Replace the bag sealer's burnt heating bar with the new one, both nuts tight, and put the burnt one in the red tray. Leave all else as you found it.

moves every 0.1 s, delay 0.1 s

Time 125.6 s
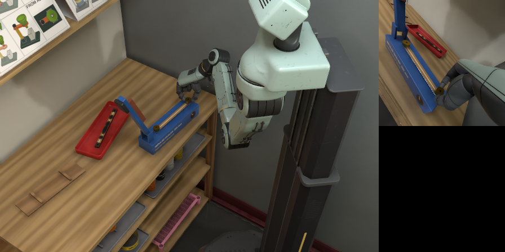C547 R494864630500600500404500527011t519535648i521575650m508553576r486551568e537833546

R500500500500528500500
R500500499500526500500t502507498i501494498r500501500
R501500499501516500500t501502500i500498500
R501501499t500499500i500501500r500499500
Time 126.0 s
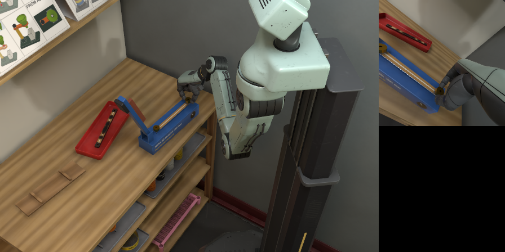C547 R494864630500600499420500561011t518535648i521576650m508553576r486551567e537836537

R502500497r500499500
R504501496t500499500
R505501496t500498500i500499499
R507501496t501496500i500500499
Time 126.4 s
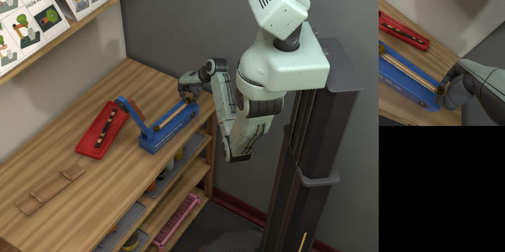C547 R495864629500600501422499562014t518534648i520581651m508553576r486550568e537837535

R513501498t501493500i500503499m500499504r500499503
R520501501t500492500i499504499m500500507r500499506
R525501499i499501499m500500507r500499509
R524500493t500498501i500496499m500500507r500499507
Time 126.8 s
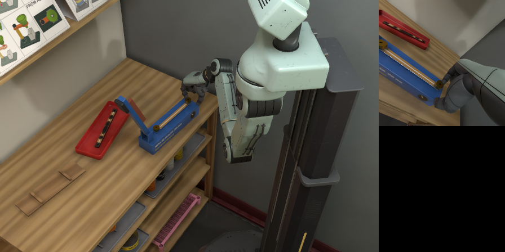C547 R501865629500600501422499562028t519526648i519593650m508553582r487549572e539838534

R514500486i501494499m500499506r500499505
R502500482t501500500i501495499r500500503
R489500483499500499500
R478501487i500499500m499501501
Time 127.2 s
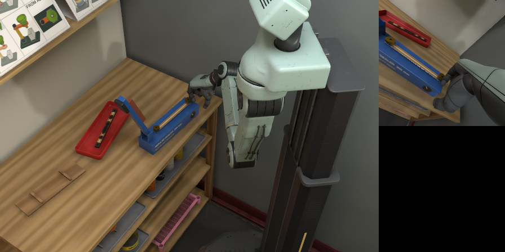C547 R506864623500600501422499563025t519525649i520586649m508552588r487548579e541839529

R474501495
R476501504i499506502
R485501514i499508502m500500501
R498500519i499505501
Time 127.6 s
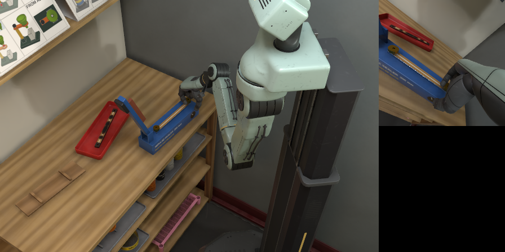C547 R496865622500600500422500562025t520525648i520586650m508553589r487549579e539840528

R511499517
R521499513
R525499504
R523500495i500493499
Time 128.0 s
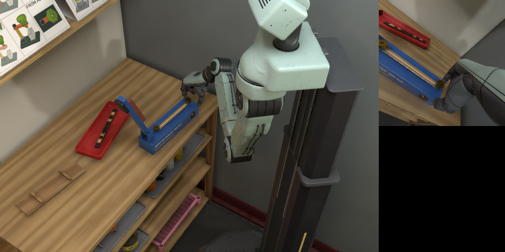C547 R501864628500600500422500562030t520525648i519595650m508552590r487549579e539838534

R514501486i501492499
R502500482i501493499
R489500483i501495500
R478501486
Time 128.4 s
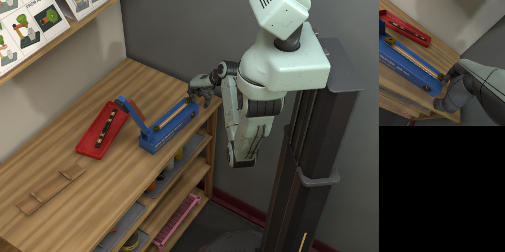C547 R505864623500600500422500563025t520524648i520585649m508552590r487549579e541839530

R474501495i500502501
R476501504i499506501
R486500513i498507501
R498500518i499506500
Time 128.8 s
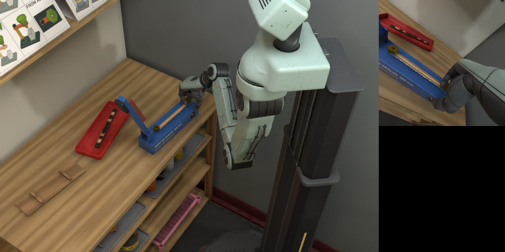C547 R496865622500600500422501562025t520525648i520584650m508552590r487549579e539840528

R511499517i499504500
R521499514
R526500506i499497500
R524500496i500493500
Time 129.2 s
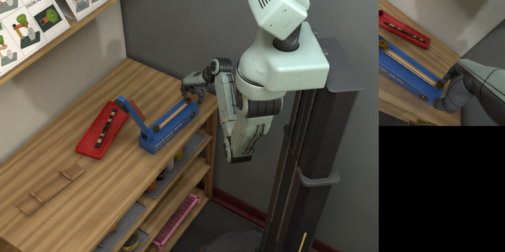C547 R501864628500600500422500562030t520525648i519595650m508552590r487549579e539838534

R514500486i501492500
R502500482i501493499
R489501483i500496499
R479501487i500499500
